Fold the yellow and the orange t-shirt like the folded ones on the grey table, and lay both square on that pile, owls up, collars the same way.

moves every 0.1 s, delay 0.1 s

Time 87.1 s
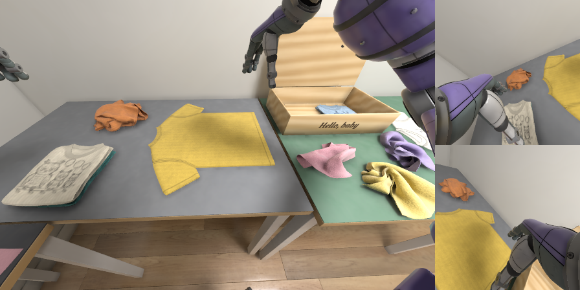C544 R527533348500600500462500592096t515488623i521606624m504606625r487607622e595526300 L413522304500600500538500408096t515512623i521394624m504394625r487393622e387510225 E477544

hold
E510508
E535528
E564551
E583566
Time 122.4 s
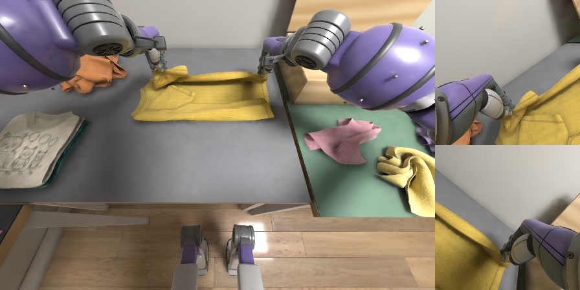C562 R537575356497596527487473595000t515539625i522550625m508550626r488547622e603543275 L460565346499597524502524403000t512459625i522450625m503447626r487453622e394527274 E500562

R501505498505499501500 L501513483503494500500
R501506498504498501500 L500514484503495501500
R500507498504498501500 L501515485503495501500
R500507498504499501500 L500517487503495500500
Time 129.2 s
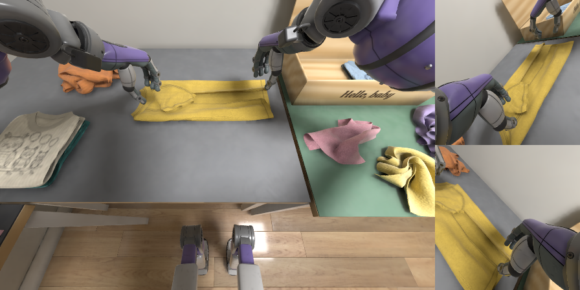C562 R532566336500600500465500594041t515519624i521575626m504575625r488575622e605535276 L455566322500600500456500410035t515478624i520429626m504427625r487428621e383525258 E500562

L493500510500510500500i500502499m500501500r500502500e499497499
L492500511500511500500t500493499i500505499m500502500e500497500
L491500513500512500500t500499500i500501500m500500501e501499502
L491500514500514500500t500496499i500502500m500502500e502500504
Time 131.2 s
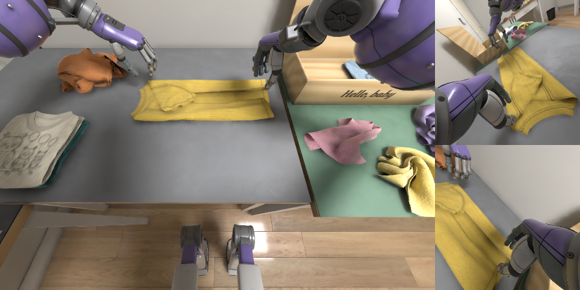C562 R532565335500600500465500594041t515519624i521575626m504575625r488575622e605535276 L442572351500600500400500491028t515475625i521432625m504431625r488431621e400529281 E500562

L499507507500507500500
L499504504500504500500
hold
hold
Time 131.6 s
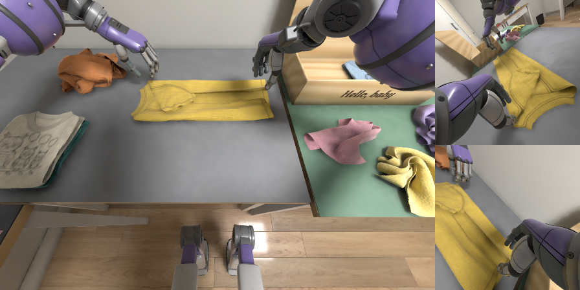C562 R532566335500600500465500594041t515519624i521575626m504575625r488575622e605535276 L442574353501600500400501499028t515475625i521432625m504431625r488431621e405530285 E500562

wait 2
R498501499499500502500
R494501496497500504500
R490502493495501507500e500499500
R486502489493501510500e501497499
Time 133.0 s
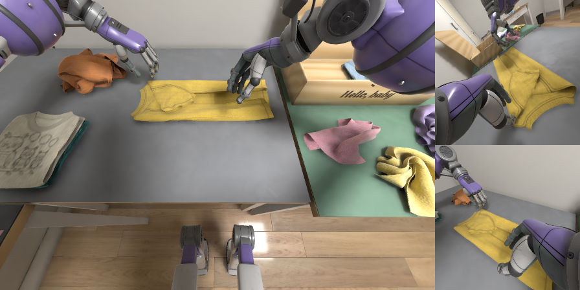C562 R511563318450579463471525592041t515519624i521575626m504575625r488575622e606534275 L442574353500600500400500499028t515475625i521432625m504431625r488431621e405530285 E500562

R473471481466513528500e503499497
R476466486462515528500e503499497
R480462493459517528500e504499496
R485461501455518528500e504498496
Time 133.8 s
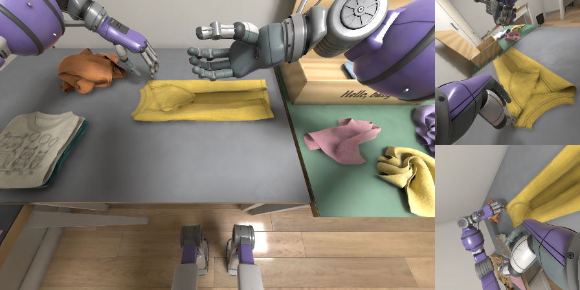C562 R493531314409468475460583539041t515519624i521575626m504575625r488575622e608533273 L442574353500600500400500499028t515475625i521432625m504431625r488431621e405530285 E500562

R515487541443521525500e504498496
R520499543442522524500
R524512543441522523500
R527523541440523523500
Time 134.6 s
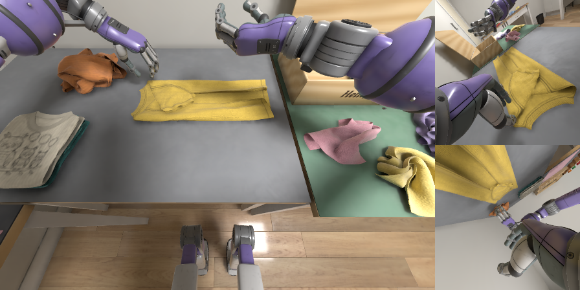C562 R512538350465487593408525469041t515519624i521575626m504575625r488575622e611531270 L442574353500600500400500499028t515475625i521432625m504431625r488431621e405530285 E500562

R494534510451521516500e483503520
R478523504456518513500e475503527
R466516496459514510500e467505532
R461511488462511507500e465504531
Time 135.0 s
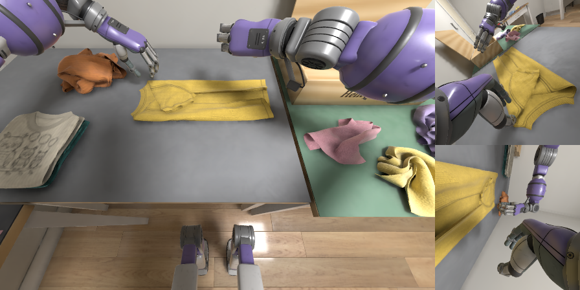C562 R512555355489548587401488495041t515519624i521575626m504575625r488575622e605532277 L442574353500600500400500499028t515475625i521432625m504431625r488431621e405530285 E500562

R461509479465508504500e464504528
R463505472468505502500e465502524
R466503467470503500500e467503520
R471501466473501499500e471502516
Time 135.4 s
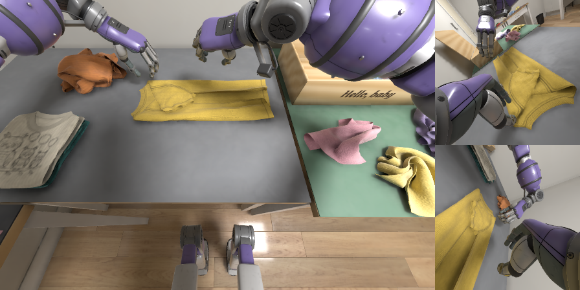C562 R496560346494584553403483515041t515519624i521575626m504575625r488575622e590534288 L442574353500600500400500499028t515475625i521432625m504431625r488431621e405530285 E500562

R475499466475500498500e474502513
R479497467478499498500e475501511
R483496470482498497500e478501509
R487495474485497497500e482501507
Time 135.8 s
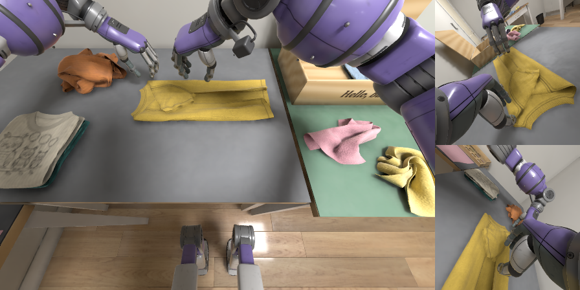C562 R486560330496598520402492520041t515519624i521575626m504575625r488575622e579535294 L442574353500600500400500499028t515475625i521432625m504431625r488431621e405530285 E500562

R489496478488497497500e484501506
R493496484491498498500e489500504
R496498491495499499500e494500502
R499498496e496500501
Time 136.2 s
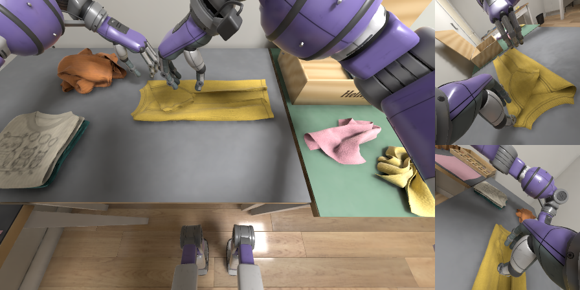C562 R481558320500600502401499517041t515519624i521575626m504575625r488575622e572535297 L442574353500600500400500499028t515475625i521432625m504431625r488431621e405530285 E500562

hold
hold
R499501500t500501500i500498499r500499500
R492503500t500505500i500494499m500496500r500495500
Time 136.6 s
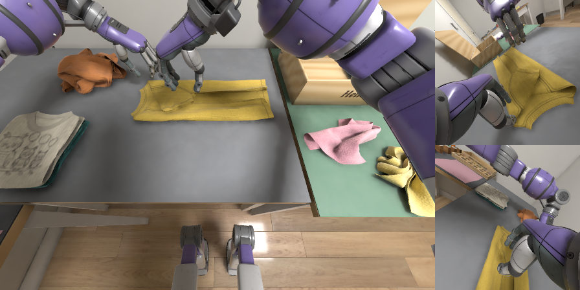C562 R481558319500600500401500517041t515519624i521575626m504575625r488575622e572535297 L442574353500600500400500499028t515475625i521432625m504431625r488431621e405530285 E500562

R485504500500499499500i500495500r500495500
R479505500500498499500t500504500m500496500r500496500 L500500501
R476507501500498499500i501500500m499500500
R472509501500497500500t500510498i500495499m500498500 L501500501500500499500
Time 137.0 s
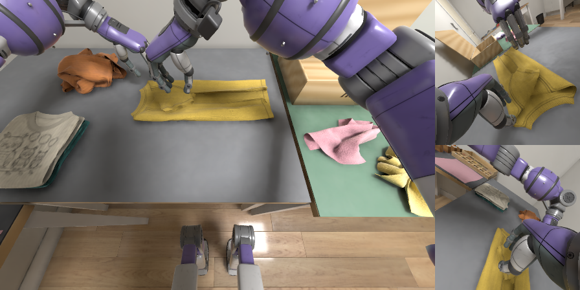C562 R474560319501600500401501515031t515524624i521569625m504570625r488570622e567535298 L442574353500600500400500499028t515475625i521432625m504431625r488431621e405530285 E500562

R471509501500497500500t499500500i500499500m500501500
R470510500500497499500t500506499i500496500m500498500 L501502500
R470511500500497499500t500497501i500501500 L501502501500500499500
R470512500500497499500t500502500i500499500m500499500 L500502501
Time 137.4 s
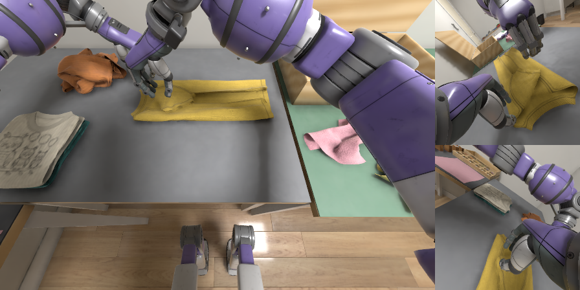C562 R462564319502600500401502511024t515529623i521566625m504569625r488569622e555536300 L442575353501600500400501499028t515475625i521432625m504431625r488431621e406530285 E500562

R472512501500497499500t500496501i500502501 L500501501500500499500
R474513500500497499500e475499499 L500502500500500499500
R476514500500496500500i500501500m500499500e477498499 L500503500
R479514500500496500500t500499500e480497499 L500504501500500499500
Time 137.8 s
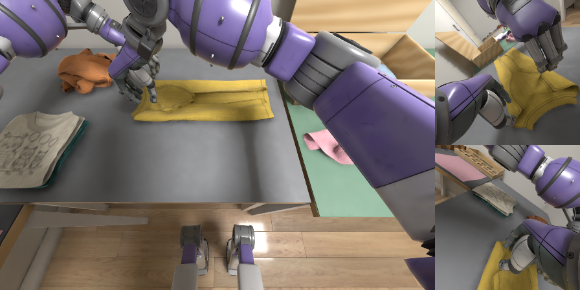C562 R451569319504600499400504506028t515526624i521568626m504569625r488569622e544537300 L442575354503600500400503499028t515475625i521432625m504431625r488431621e406531285 E500562

R482514500500496499500e484496498 L500504501
R487514500501497499500e487492500 L501504500500500498500
R490513500501497499500e490491500 L500504500
R493513500e493495500 L500505500
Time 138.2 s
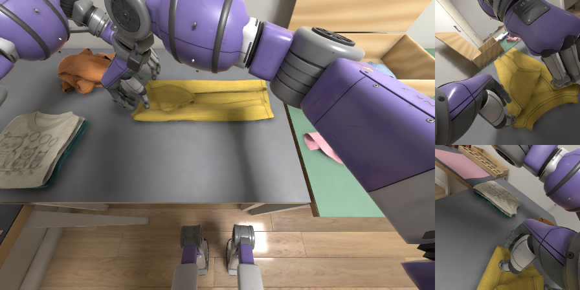C562 R444575319505600500400505501028t515525624i521568625m504568625r488569622e536535299 L442577354505600500400505499028t515475625i521432625m504431625r488431621e406531286 E500562

R495513500500499500500e494498500 L500505500
R497514500e496500500 L500509500500500499500
R498512500500500499500e497501499 L500511500
R498511500e497501499 L500512500
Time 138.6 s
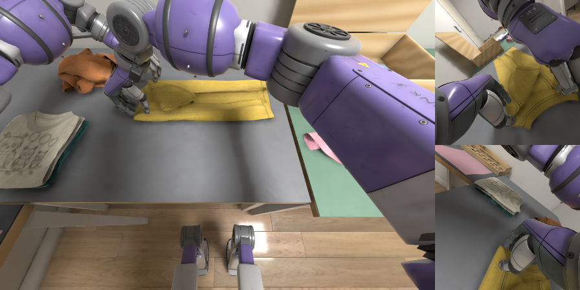C562 R442581319506600500400506500028t515525624i521568625m504568625r488569622e534533299 L442580354506600500400506499028t515475625i521432625m504431625r488431621e406533285 E500562

R498511500 L500512499
R499509500 L499510500500500499500
R500507500 L500508500
R500504501 L500505500
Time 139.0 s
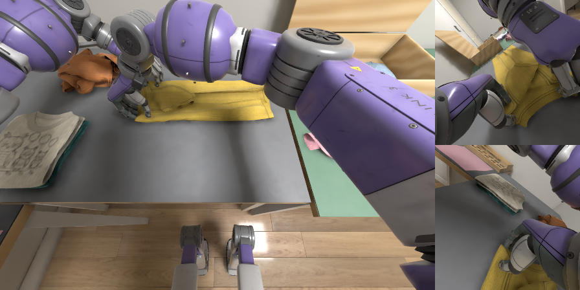C562 R442584319507600500400507500028t515525624i521568625m504568625r488569622e533534299 L442584354507600500400507499028t515475625i521432625m504431625r488431621e407535285 E500562

Rm500501501
Ri500501500
hold
R501503500t500503500i500498500m500499501r500497500 Lt500497500i500502500m500503500r500502500
R502503500t500505500i500496500m500496500r500495500 L501503500t500494500i500505500m500505500r500505500
R503503500t500505500r500495500 L502503500
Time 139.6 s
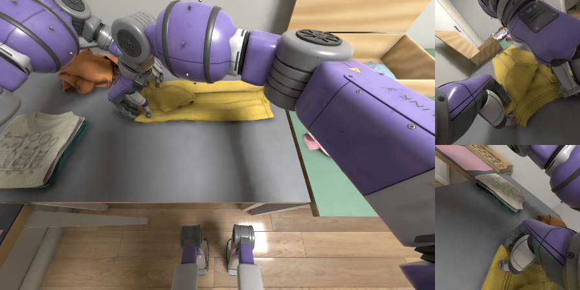C562 R442585319506600500400506500027t515525624i521567625m504567625r488568622e533535299 L442585354507600500400507499027t515474624i521432625m504432625r488432621e407536285 E500562

R504503501t500505500i500496500m500496500r500495500 L503502500t500495500i500505500m500505500r500505500
R504503501t500505500i500496501m500496501r500495500 L503502500t500495500i500505500m500505500r500505500
R504503500t500505500m500496501r500495500 L503503500t500495500i500505500m500505500r500505500
R503503500t500505500i500495500m500495500r500495500 L502503500t500494500i500505500m500505500r500505500
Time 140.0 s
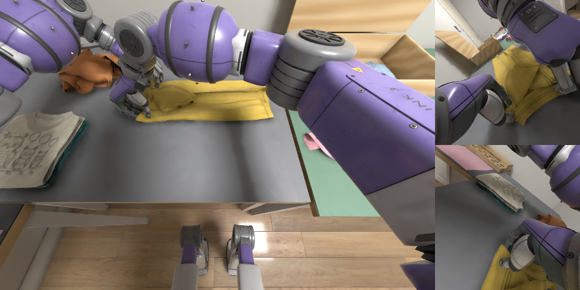C562 R443585320506600500400506500017t515530625i521562626m504562625r488562622e534535299 L444585354507600500400507499015t515468625i521438625m504438625r488438621e407536286 E500562

R503503500t500506500i500493500m500495500r500495500 L502503500t500494500i500506500m500505500r500505500
R504503500t500506500i500493500m500495500r500494500 L502503500t500493499i500506500m500505500r500505500
R504503500t500507499i500493499m500495500r500494500 L503503500t500492499i500507499m500505500r500505500
R504503501t500508499i500492498m500494499r500494500 Lt500492499i500507499m500505500r500505500
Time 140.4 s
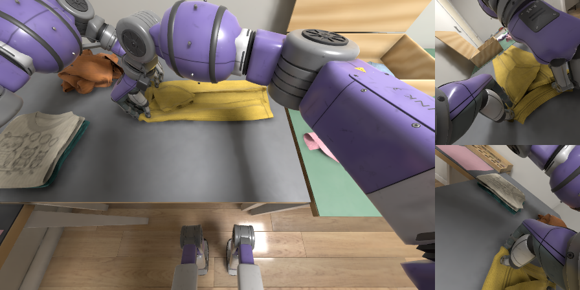C562 R444585319506600500400506500007t515535625i521556626m504557626r488555622e535535299 L445585354507600500400507499006t515464625i521444626m504443625r487445622e407536286 E500562

Rt500507499i500492498m500494499r500494500 L501503500t500498499i500507499m500506500r500505500
Rt500502499i500497499m500494499 Li500507499m500501500r500505500
R501504500m500494500 Lt501487496m500503498
Rt501511497i499493498m500498499 Lt502474491i499512495m501506497
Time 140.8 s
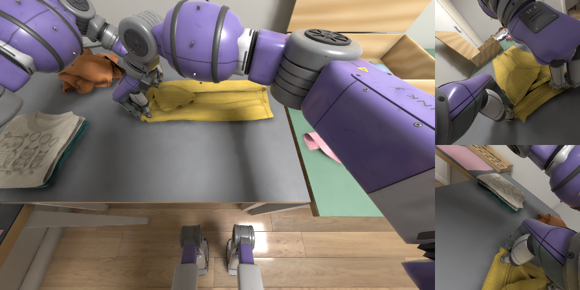C562 R445585319506600500400506500002t515536626i522554626m504552626r487548622e536535299 L445584354507600500400507499002t515465626i521449626m504447626r487451622e407536286 E500562

Rt502524492i498487495m501495496 Lt504463484i498517491m501509495
Rt504534485i498480491m501492494 Lt504463482i497520490m501509495
Rt505537482i498478489m501490494
Ri499478490
